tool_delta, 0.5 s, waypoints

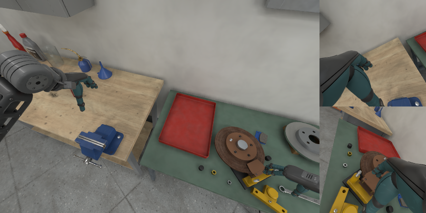R 513 635 83, 1 100 -1, -62 1 78, 96, tips 15 -9 124, 24 103 125, 6 102 125, -10 40 66. L -280 381 343, 0 100 0, -7 0 -100, 96, tips 15 12 123, 21 -106 124, 4 -106 125, -13 -107 122. Base. Camera 778, 0 79 61, 100 0 0

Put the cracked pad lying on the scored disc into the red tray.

R489537488501500434499t500501500i500499500r500500500 L500500500 B500500500
